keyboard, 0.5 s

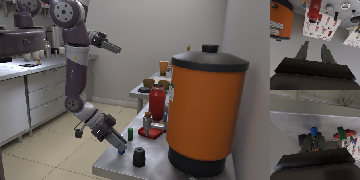R -30 397 690, 70 71 4, -5 0 100, 23. L -85 107 1101, 91 38 -18, 18 3 98, 46. Base. Camera 430, 1 27 96, 100 -4 0

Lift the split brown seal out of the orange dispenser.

R> x6 L> d28 f46 s109 i2 e9 j7
